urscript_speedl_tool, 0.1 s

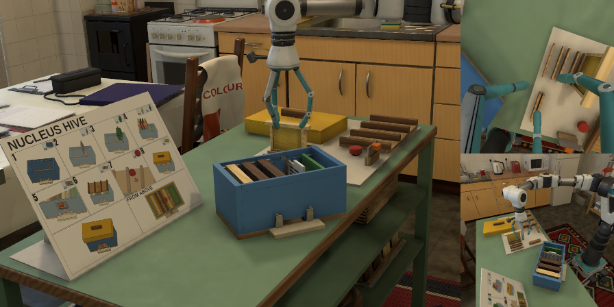R 111 487 1576, -3 100 -2, 70 3 71, 64, tips 0 -23 199, 40 23 200, -40 23 200. Base. Camera 631, -2 34 94, 100 5 0

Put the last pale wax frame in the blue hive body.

speedl(in_tool([0.113, 0.186, 0.012, -0.04, -0.03, -0.37]), a=5)
rq_move(161)
set_thumb([0.000, 0.000, 0.000])
set_index([0.000, 0.000, 0.000])
set_middle([0.000, 0.000, 0.000])
set_base([0.000, 0.000, 0.00])
